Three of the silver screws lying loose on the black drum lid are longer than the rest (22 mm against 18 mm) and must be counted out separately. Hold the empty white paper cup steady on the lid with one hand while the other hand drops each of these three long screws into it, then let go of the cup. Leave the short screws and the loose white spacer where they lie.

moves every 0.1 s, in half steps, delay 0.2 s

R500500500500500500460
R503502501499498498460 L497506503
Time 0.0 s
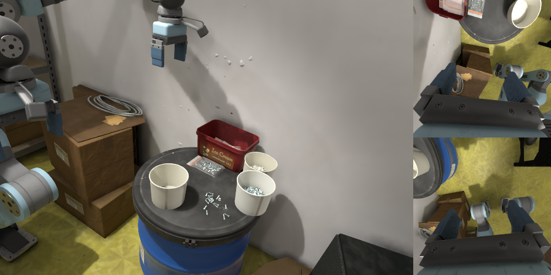C531 R423574354500600500447500415094e363544275 L476555450500600500448500415094e417498530

R509504505498496496460 L492514512500502500500
R519510509495494493460 L484530524501506502500
R528514514493490490474 L476546536501510502500
R534518518495488487500 L471556540501512502500
R538520519494488485500 L471560540501514502500
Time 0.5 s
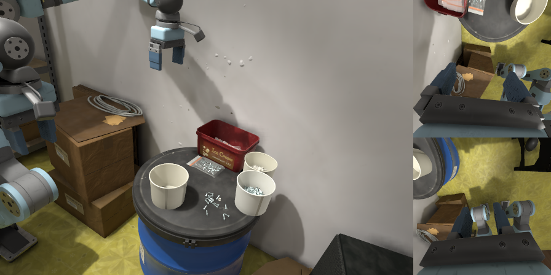C531 R426576356505600497452500412037e365544278 L473562455499600500444500417094e414508535

R541520520493486483500 L471562538503514501500e469676524
R545522524492484482500 L473574538503516503500
R552524526491482480500 L473586540504518505500
R557526528492482477500 L485590521503522503500
R556526529492480477500 L501590502503526503500e497512499
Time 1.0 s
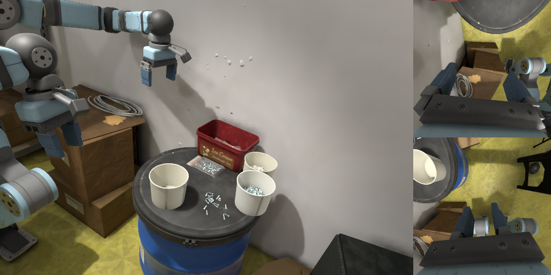C531 R439582362522597492465500406037e369543285 L465581466497600502432500427094e404549541

R547522524493482479500 L513570486503522503500e524484490
R538516519497488484500 L520548476503516503500e536482483
R530514515498490486500 L523536473503514501500e534504477
R530514515498488486500 L525534468502512499500e529546466
R538518519497486484500 L535538455503514501500
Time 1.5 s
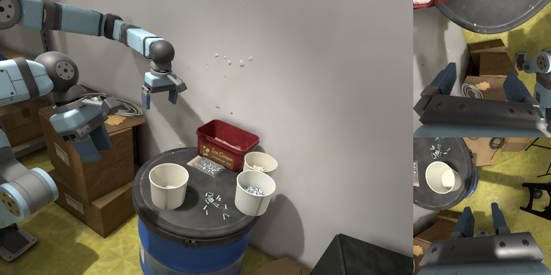C531 R451587368540591492479500402037e372544292 L469599462496600506419500441094e409550538

R547524524497484482500 L546538439503516501500
R550526527497482477500 L556534426501516502500
R553526528498482475500 L561528422503516501500
R556528529501480476500 L563524417503516501500
R555530527501480476500 L562524415503516501500e556526407
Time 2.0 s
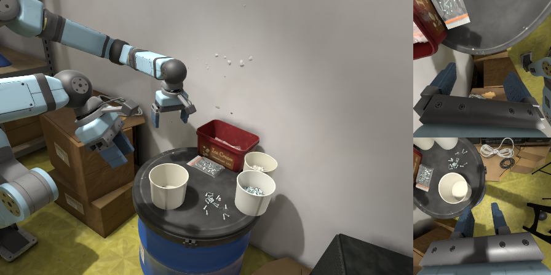C531 R464594375557582497495500400037e374546299 L482608445495599509411500454094e421574517

R555532527500480474500e502532530 L564522414503514501500e557508409
R555534527502480475500 L565518418502512499500
R553538528503482477500 L565518418502512499500
R550538525503482477500 L564518416502512499500
R542536523503484481500 L557514424500508500500
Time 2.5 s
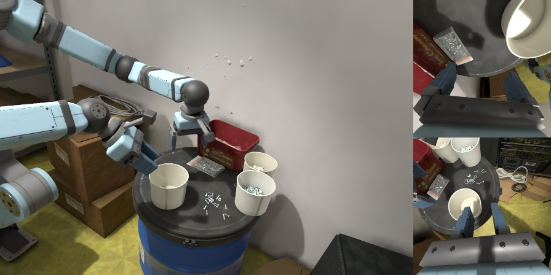C531 R479603382574567510513500401037e375554308 L500614421495599512406500466094e435579490

R537532517503488486500 L551512435500506500500
R528524514502494490500 L539510453
R517518508502496495500 L524508468
R509508505501498497500 L513506486499500498500
hold
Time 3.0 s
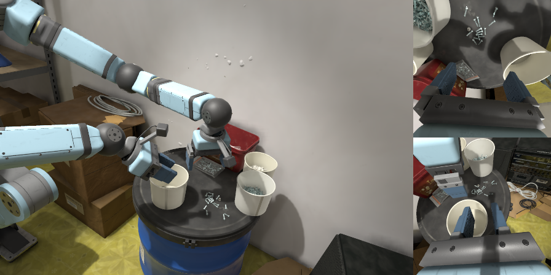C531 R488611387580558519523500403037e375560318 L512616405496599514404500471094e442578468

R500500500
hold
hold
L500500500
R500502500 L501502497498500501460
R500506500 L507506486495504498460
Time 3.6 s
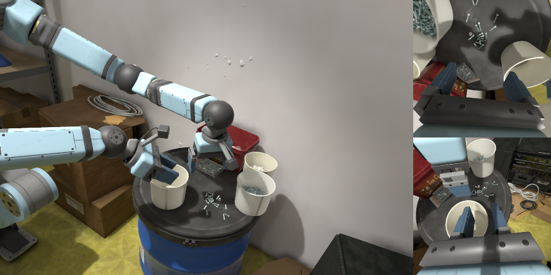C531 R489611387580557519523500403037e375560318 L513617405496599513404500471094e442578468

R502514499 L514514470491508495460
R503522501 L525526450486512493460
R501528502 L533540434481518491460
R502532499 L536550426476520490461
R501532497 L536556426475520491500
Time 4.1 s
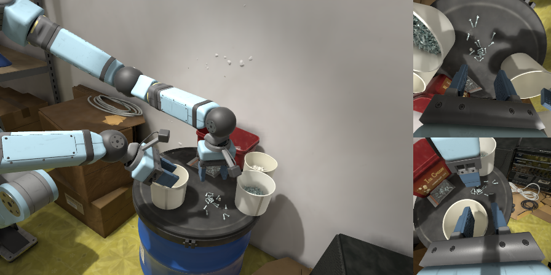C531 R489616387580557519523500403037e375562321 L518622394502600502402502481051e443579460

R500526500 L536556431475520491500
R501518502 L531552439479518491500
R500512500 L521540457484512494500
R499508498 L511526476490506496500
L505510491495504498500
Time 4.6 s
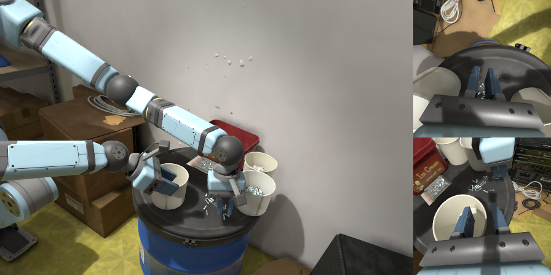C531 R489622387580557519523500403037e374566324 L526637377507598481400506497015e442580443

R500500500 L501502497
hold
R500500500500500500480
hold
R500500500
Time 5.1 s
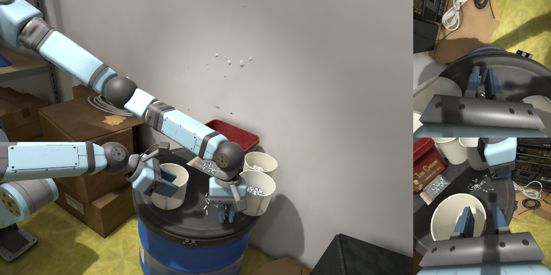C531 R489622387580557519523500403029e374566324 L527638376507598479400507498015e442580442

hold
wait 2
R500500500500500500497 L501508502
L503518501
L503522501
L500520500
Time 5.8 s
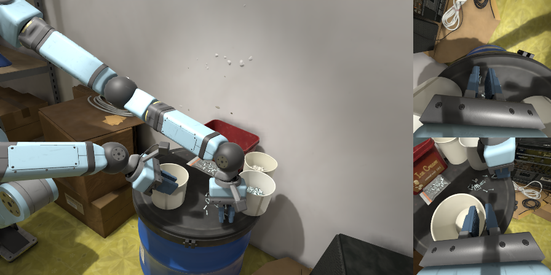C531 R489622387580557519523500403017e374566324 L527640376507598479400507498015e441580441

L498516501
L499512498
L500508500
R500500500500500500497
L500506500
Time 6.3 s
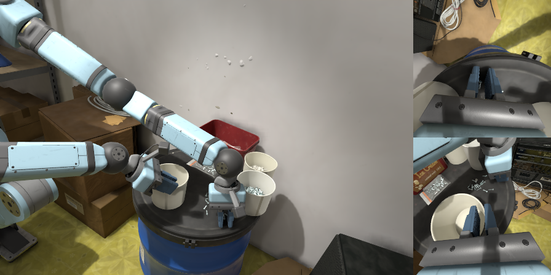C531 R489622387580557519523500403014e374566324 L527643376507598479400507498015e441580439

R500502500500500500497
hold
R500502500500500500497
L500506500500500500485
L500504500
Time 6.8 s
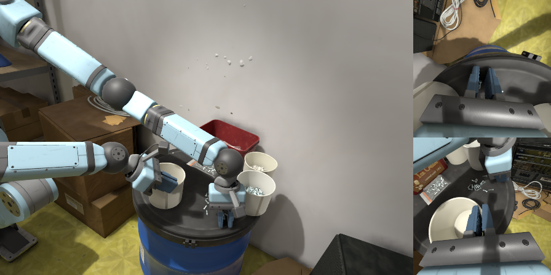C531 R489622387580557519523500403005e374566324 L527643376507598479400507498015e441580439

R501502502500500500508 L500502500
L500500500
hold
hold
hold
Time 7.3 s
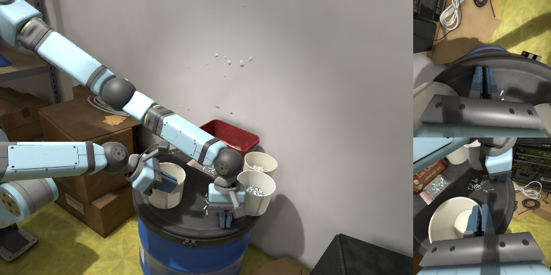C531 R489622387580557519523500403005e374566324 L527643376507598479400507498005e441580439

hold
L500490500
L496476502496498502500
L487452505491494504500
L477432512486490508500
L463418520481488510500e494516587
L449412524476486510500
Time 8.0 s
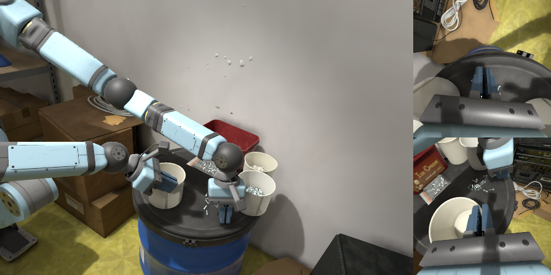C531 R489622387580557519523500403005e374566324 L524633378506596474400504493005e441582448

L440412528474484511500
L434418530472486512500
L430424534472488510500
L424434536473488507500
L418452537474488506500
